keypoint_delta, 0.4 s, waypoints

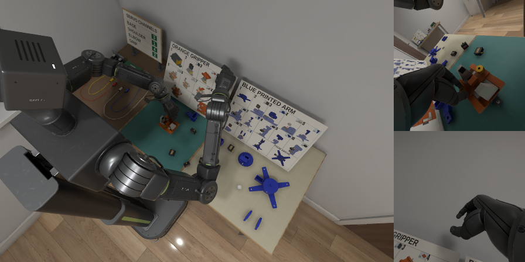R 73 658 581, -6 54 84, 48 -73 50, 11, tips 13 23 104, 13 56 105, 6 36 62, -9 33 56, -18 34 49. L -170 973 548, 0 100 1, -63 -1 78, 3, tips 17 -28 104, 13 -50 105, 5 -37 55, -8 -34 49, -18 -34 44. Base. Camera 1049, -3 90 43, 100 4 0

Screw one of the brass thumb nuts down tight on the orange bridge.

R500500500503497502498503497t500500500i500499500m499500500r500501499l500500500 L502500500512499500491499500t500465480i508534477m500499498r500499499l500499499 B500500500
